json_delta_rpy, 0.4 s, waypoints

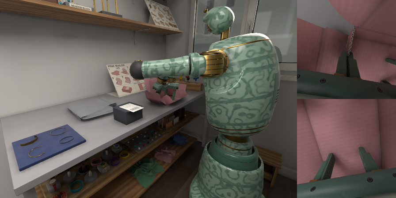R 475 -22 16, 0 16 -99, 100 4 0, 57. L 500 107 45, 34 -1 -94, 0 -100 1, 3. Base. Camera -100 876 338, 63 -71 -30, -75 -66 -2

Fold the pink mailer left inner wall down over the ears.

{"right": {"position": {"x": -0.1, "y": -1.8, "z": -10.6}, "rotation": {"roll": -0.2, "pitch": 0.0, "yaw": -0.5}}, "left": {"position": {"x": -0.7, "y": 0.7, "z": -7.5}, "rotation": {"roll": -0.1, "pitch": 0.5, "yaw": 0.5}, "grip": 0.04}}
